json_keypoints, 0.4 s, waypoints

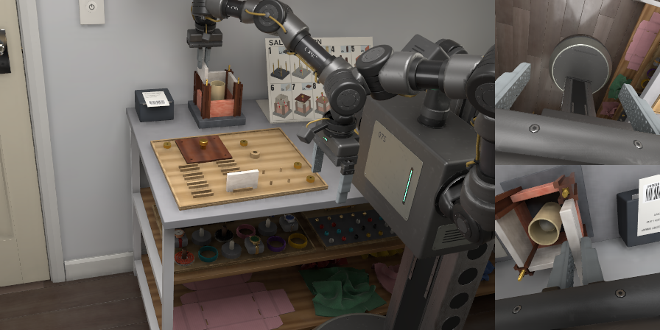R 389 -797 204, 0 -7 -100, 100 -2 0, 11. L 370 112 307, 0 0 -100, 0 -100 0, 110. Base. Camera 932 1040 982, -32 -79 -52, -94 33 8
{"right": {"points": [388.6, -789.2, 323.6, 373.3, -796.7, 203.9, 404.0, -797.3, 203.9]}, "left": {"points": [370.1, 111.6, 427.4, 370.1, 46.6, 307.4, 370.0, 176.6, 307.3]}, "base": [0.0, 0.0, 0.000]}

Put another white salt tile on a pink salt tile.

{"right": {"points": [387.4, -798.8, 317.9, 378.0, -798.7, 197.9, 398.0, -799.1, 198.0]}, "left": {"points": [370.1, 111.6, 427.2, 370.1, 46.5, 307.3, 370.0, 176.5, 307.1]}, "base": [0.6, 0.0, 0.000]}
